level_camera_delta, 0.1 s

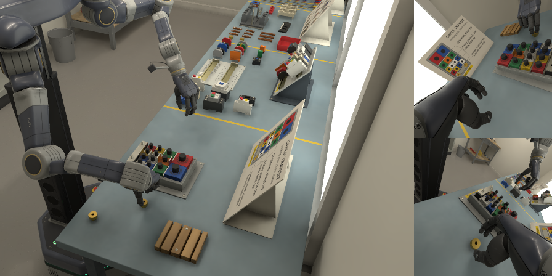R -165 910 802, 0 100 0, 7 0 100, 38, tips 15 20 124, 24 73 125, 6 74 125, -10 40 66, -22 39 60. L -50 829 1184, -1 100 -1, -65 0 76, 36, tips 14 -22 124, 24 -72 126, 6 -72 126, -10 -40 66, -21 -39 59. Base. Camera 960, 3 63 77, 100 -5 0

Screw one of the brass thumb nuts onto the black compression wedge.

R499520500500500500491t500505500i500495500m500495500r500500500l501500500 L500500500500500500501t500500500i500500500m500500500r500500500l500500500 B500500500
